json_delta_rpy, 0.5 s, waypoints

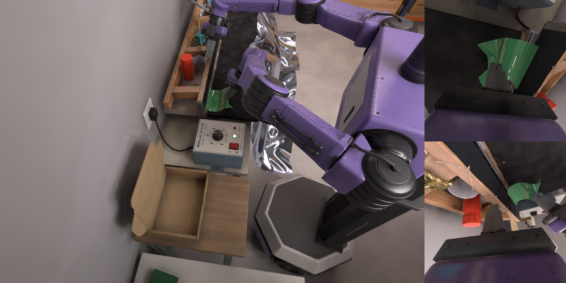R 670 -250 186, 3 57 -82, -100 6 0, 0. L 530 -135 106, 40 12 -91, 87 26 42, 2. Camera 266 564 882, 24 -50 -83, -91 -42 -2

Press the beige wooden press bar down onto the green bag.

{"right": {"position": {"x": -0.1, "y": 0.3, "z": -0.1}, "grip": 0.01}, "left": {"position": {"x": -32.8, "y": -9.3, "z": -17.5}, "rotation": {"roll": -0.1, "pitch": 0.0, "yaw": 0.0}, "grip": 0.05}}
